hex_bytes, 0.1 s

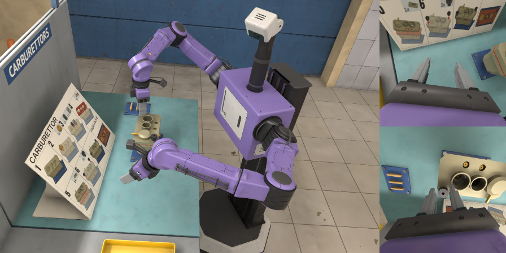R -134 786 1039, 0 100 0, 30 0 -95, 33. L -135 815 717, -57 77 28, 44 0 90, 60. Base. Camera 929, 5 64 77, 100 -8 0

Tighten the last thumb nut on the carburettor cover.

7F480080280180183ADC28008008008008008005C3800800800
